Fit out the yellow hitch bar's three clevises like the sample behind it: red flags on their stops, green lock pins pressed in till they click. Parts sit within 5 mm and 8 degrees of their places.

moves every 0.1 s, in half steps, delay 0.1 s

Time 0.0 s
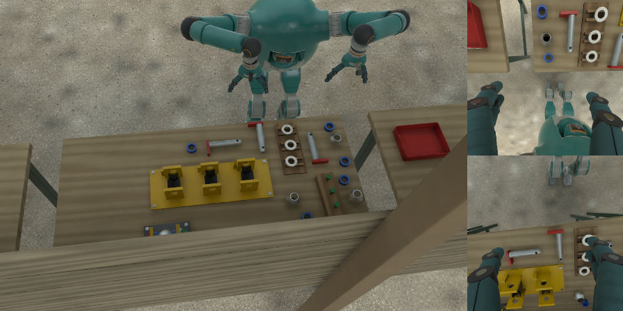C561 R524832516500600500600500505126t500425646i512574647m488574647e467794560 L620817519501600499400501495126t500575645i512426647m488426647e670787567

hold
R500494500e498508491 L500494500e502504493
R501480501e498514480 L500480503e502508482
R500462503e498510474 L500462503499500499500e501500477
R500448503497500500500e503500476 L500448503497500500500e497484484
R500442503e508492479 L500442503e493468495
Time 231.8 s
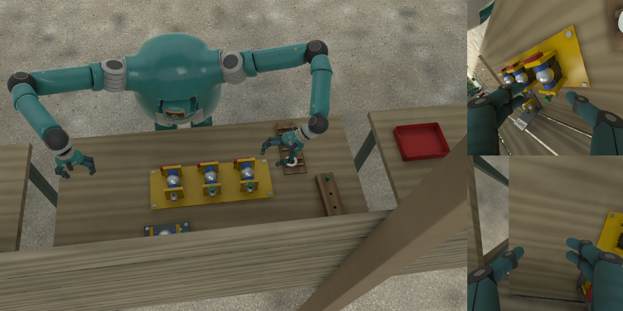C561 R368838422500600500595500530066t500458646i512541647m488541647e323788481 L547849446433573483573560469064t500541645i512460646m488460646e586793530

L558520528560444540500
L558522528562446539500
L557526527565450539500
L555528525566452540500
L554532524569456540500
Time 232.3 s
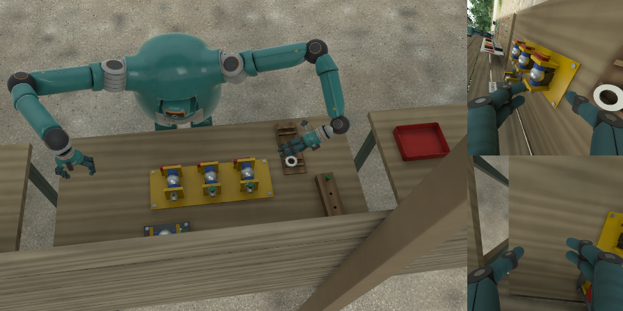C561 R368838422500600500595500530066t500458646i512541647m488541647e323788481 L562854454419556481544579543064t500541645i512460646m488460646e586795531

L551536524569460540500
L547542522572464540500e504530451
L543546521572466540500
L535546515563474534500
L528550516552480528500
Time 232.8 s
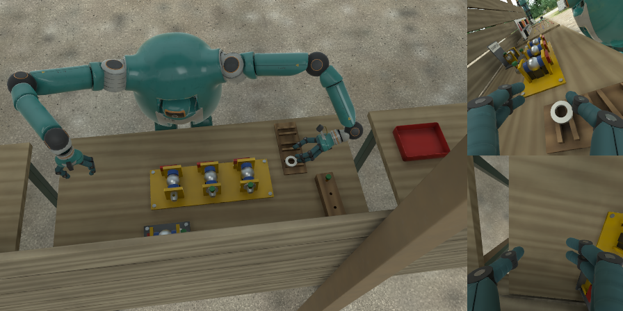C561 R368838422500600500595500530066t500458646i512541647m488541647e323788481 L575863459409535479494539592064t500541645i512460646m488460646e588802520

L515536508530488516500
L506524503511496506500
L500512500
L500504500500500500500
L500500500
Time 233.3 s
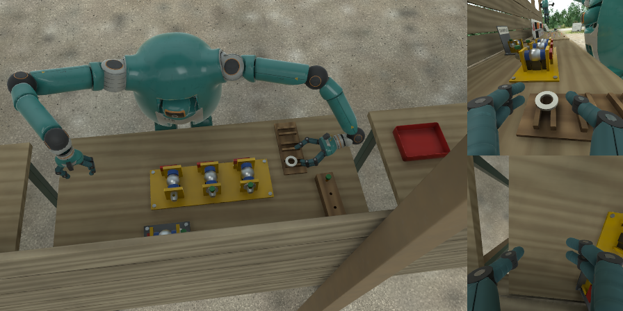C561 R368838422500600500595500530066t500458646i512541647m488541647e323788481 L579872461406528478481513597064t500541645i512460646m488460646e588811513

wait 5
L501498499
hold
L499500499
hold
Lt500497500i500503500m500503500
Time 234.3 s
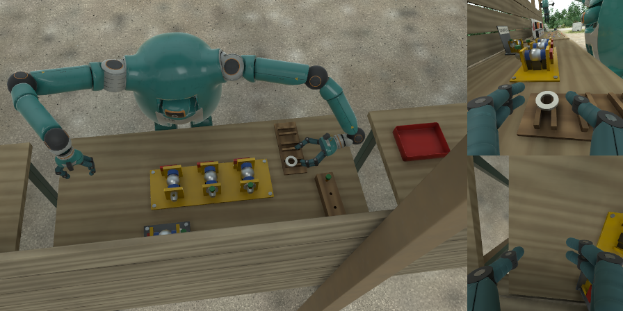C561 R368838422500600500595500530066t500458646i512541647m488541647e323788481 L579871461407528478481513597064t500541645i512460646m488460646e588810513

L496506498499504499500t500496500
L488514495497508497500t500497500
L478524493496514496500t500497500i500502500m500502500
L474530492493518495500t500499500i500500501m500501500
L474532492494516497500
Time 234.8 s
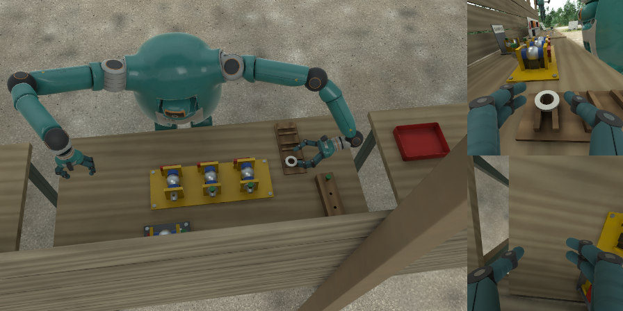C561 R368838422500600500595500530066t500458646i512541647m488541647e323788481 L576874461406530483487515598058t500538645i512463646m488463646e587812511

L479528495497510497500t500501500
L487518498
L494510500i500500499
L497506500
hold
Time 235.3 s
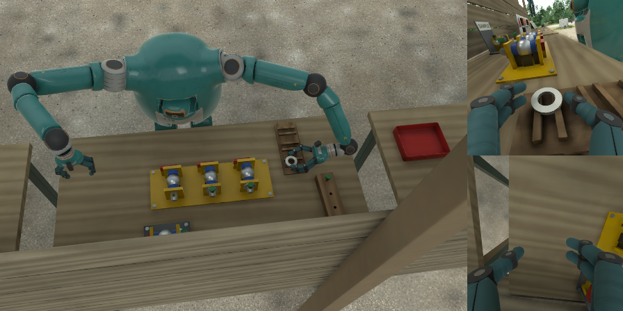C561 R368838422500600500595500530066t500458646i512541647m488541647e323788481 L572880459405531490495518598058t500538645i512463647m488463646e587815507

L500500500
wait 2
Lt500495500i500505500m500505500
hold
Lt500495500m500505500
Lt500495500i500505500m500505500
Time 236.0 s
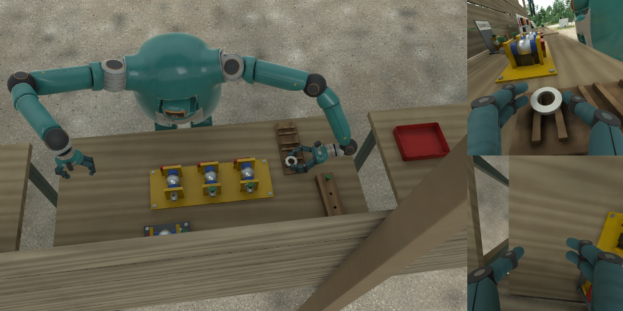C561 R368838422500600500595500530066t500458646i512541647m488541647e323788481 L571881459406531490495518598051t500534645i512466646m488467646e587815507

Lt500495500i500505500m500505500
Lt500499500i500500501m500500501
Lt500497500i500501500m500502500
Lt500496499i500502499m500504499
Lm500505499
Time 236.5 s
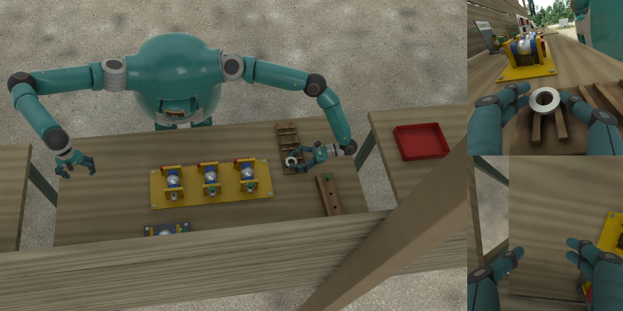C561 R368838422500600500595500530066t500458646i512541647m488541647e323788481 L571881459406531490495518598045t500531645i512470647m488468647e587815507

Lt500495499i500504500m500507499
hold
L500496500i500502500
L500488500t500495499m500507499
L500472500i500501500
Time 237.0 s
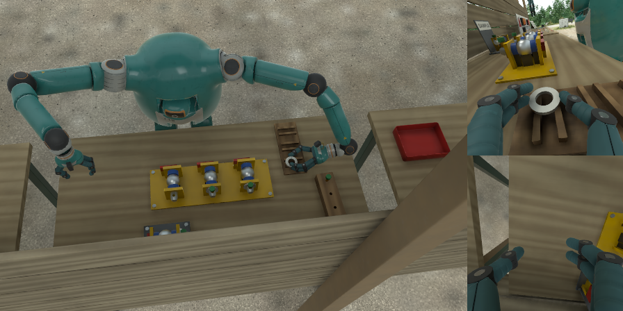C561 R368838422500600500595500530066t500458646i512541647m488541647e323788481 L571880459406531490495518598042t500530645i512474646m488469647e587815508

L500460500
L500462500499500501500
L500470500
L500484500
L500494500
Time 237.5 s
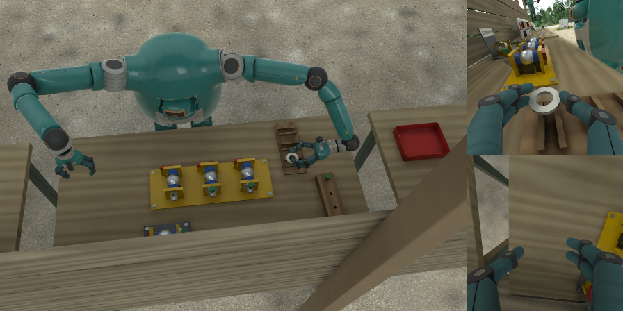C561 R368838422500600500595500530066t500458646i512541647m488541647e323788481 L571872459405531490495519598041t500530645i512474646m488469647e587810511

hold
hold
L490486495486506496500
L479472489469514490500
L461454481448524485500
L446442473433534482500
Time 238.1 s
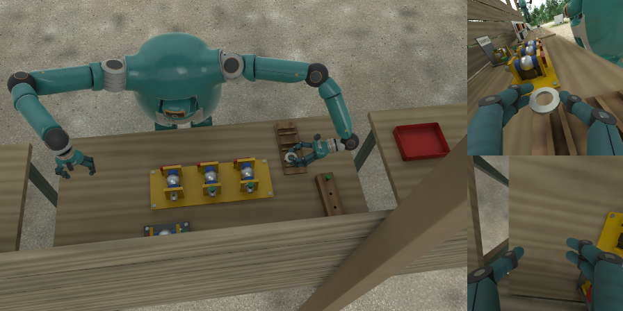C561 R368838422500600500595500530066t500458646i512541647m488541647e323788481 L568867458406534491503533594041t500530645i512474646m488469647e587807513

L436440468424538482500
L429444467423540483500
L424452464423544483500
L421458461426546483500
L421464461427546485500e492484483
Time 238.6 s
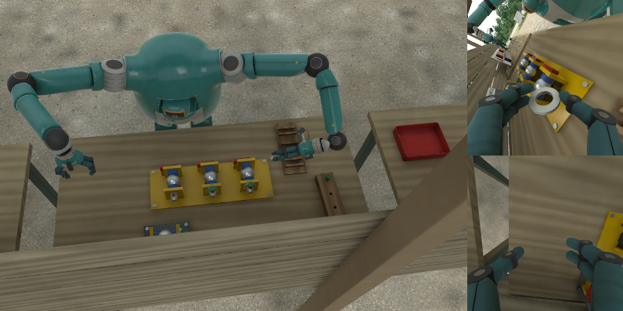C561 R368838422500600500595500530066t500458646i512541647m488541647e323788481 L550853449411545498540581543041t500530645i512474646m488469647e587799519

L418470460427548488500
L416474460428550489500
L416478460428552489500
L417482459430554491500
L414484459431556492500
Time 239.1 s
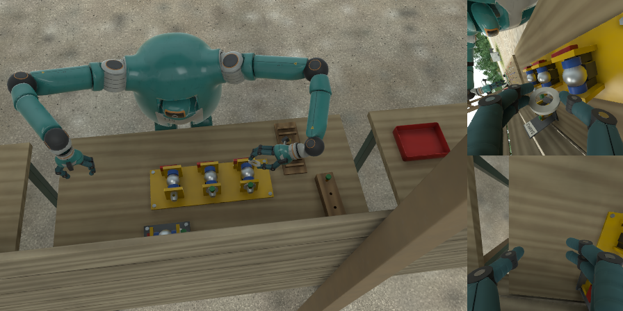C561 R368838422500600500595500530066t500458646i512541647m488541647e323788481 L528846439417556505551578464041t500530645i512474646m488469647e585797511

L414490459434556492500
L414492459435558494500e472498431
L417494459439558495500
L421498461442558496500
L418502460441560497500
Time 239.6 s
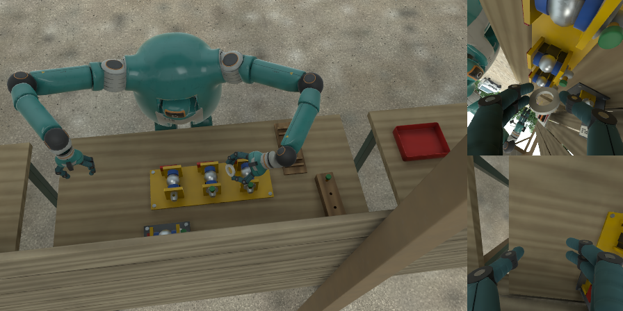C561 R368838422500600500595500530066t500458646i512541647m488541647e323788481 L506844428425565511518536408041t500530645i512474646m488469647e578797493

L416504460441564500500
L414506459443566500500
L414510459443566500500
L414514459445570501500e427514425
L416520460446570503500e423512432
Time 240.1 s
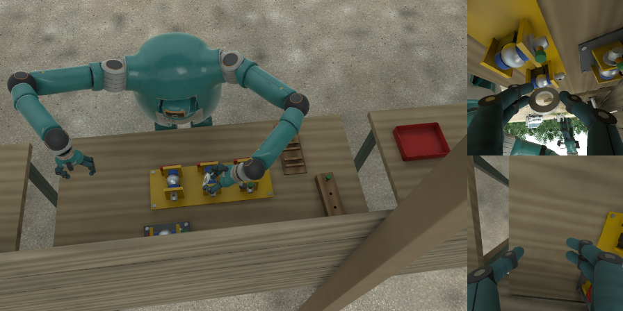C561 R368838422500600500595500530066t500458646i512541647m488541647e323788481 L483846418435574517459485410041t500530645i512474646m488469647e564801472

L416524460447572504500e415518436
L417526462450574505500e410526442
L420538462452574506500e404532444
L424544464456574508500
L438550470460566506500
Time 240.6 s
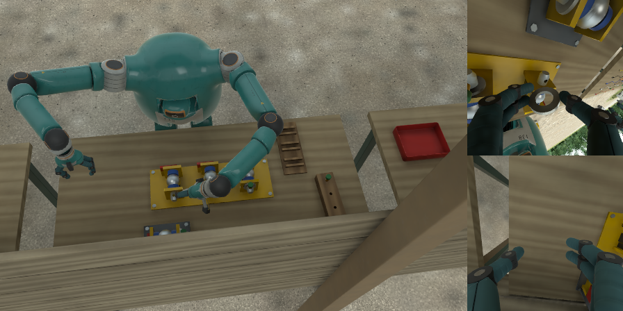C561 R368838422500600500595500530066t500458646i512541647m488541647e323788481 L461854407445580524417453470041t500530645i512474646m488469647e541807455

L453556478470552506500
L474560489481532503500
L490558495491514502500
L499546499
L500532500
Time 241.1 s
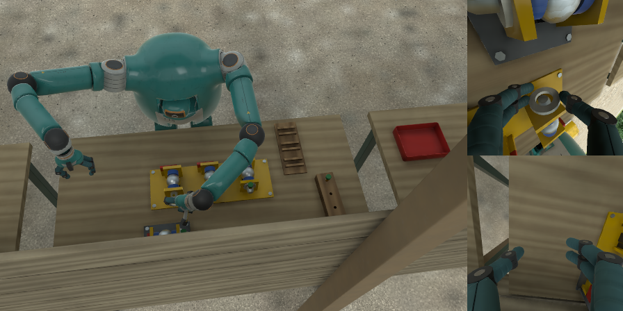C561 R368838422500600500595500530066t500458646i512541647m488541647e323788481 L453869403451583526415447508041t500530645i512474646m488469647e525816450

L500516500
hold
hold
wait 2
L498498504499500499500
L495498510499502499500
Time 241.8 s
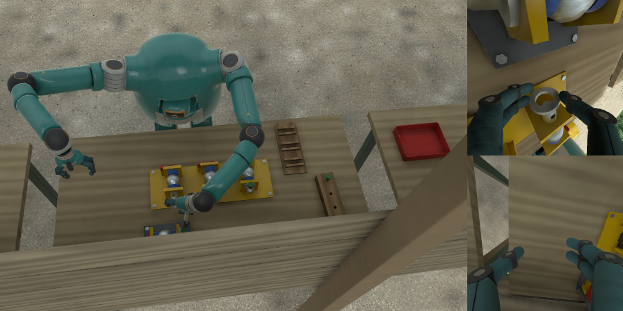C561 R368838422500600500595500530066t500458646i512541647m488541647e323788481 L453872403451583526415447508041t500530645i512474646m488469647e525819450

L493498517499504499500
L493500519
L496498520
L498500518
L498500518
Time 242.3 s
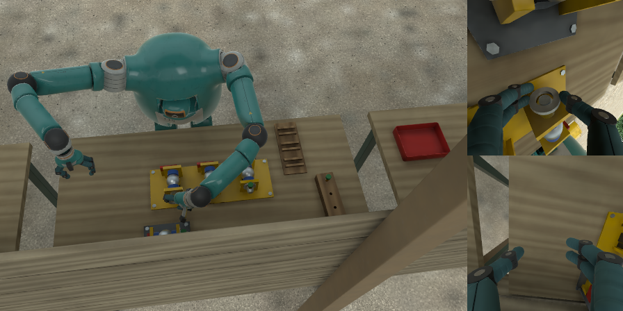C561 R368838422500600500595500530066t500458646i512541647m488541647e323788481 L451871408452584525415448510041t500530645i512474646m488469647e527818450

L498500518
L499500520
L499500520
L498500515
L500500508
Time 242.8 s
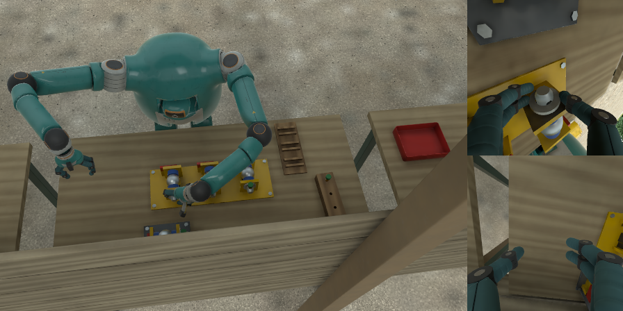C561 R368838422500600500595500530066t500458646i512541647m488541647e323788481 L451871413452584526415448510041t500530645i512474646m488469647e531817451

L500500503
hold
hold
Lt500498500m500504499
L500500500499502501500t500501500m500501500
Lt500502500i500498500m500498500
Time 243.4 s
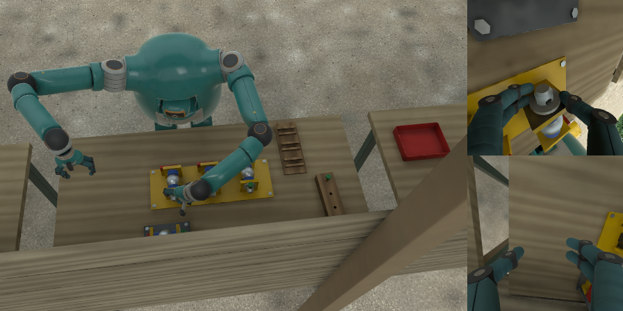C561 R368838422500600500595500530066t500458646i512541647m488541647e323788481 L451871414452584526415448510042t500531645i512474646m488469647e532817452

L500500500500500500500t500503500i500497500m500497500
L500500494t500503500i500495500m500496500
L503500489501498499500t500504500i500492500m500495500
L505500485i500493500m500498500
L504500483501496501500i500494500
